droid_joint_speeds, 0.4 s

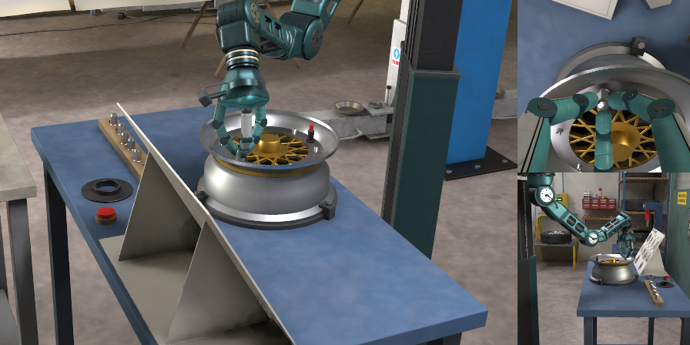R joints -61 44 75 25 -87 145, 309 511 139, -1 -1 -100, 22 -98 1, 13, tips 0 -16 151, 13 7 151, -12 7 151. Torso joints 745. Base. Camera 264 2001 813, 1 -90 -44, -100 -3 4

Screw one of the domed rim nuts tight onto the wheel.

[0.08, 0.47, -1.05, 0.56, -0.65, -1.89, 0.91, 0.000, 0.008, 0.003, 0.007, 0.004, 0.003, 0.003, -0.002, 0.003, 0.000, 0.000, 0.000, 0.000]
